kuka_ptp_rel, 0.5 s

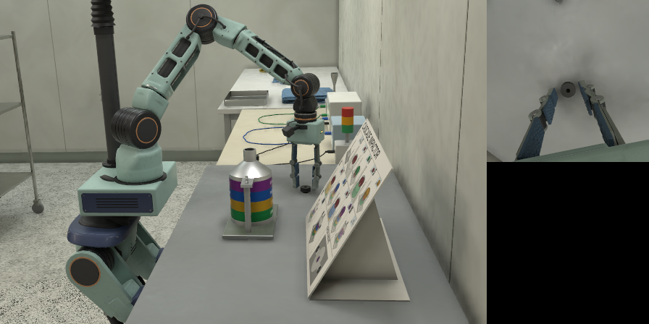R joints 130 -39 125 105 38 57 90, 500 75 894, -1 0 -100, -93 37 0, 46. Torso joints 304. Base. Camera 501 -1590 1442, -10 95 -28, 99 10 -4

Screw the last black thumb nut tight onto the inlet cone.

PTP_REL {A1 -0.23, A2 -1.10, A3 -0.48, A4 0.27, A5 1.43, A6 -0.20, A7 -1.07}
GRIP(25.2)
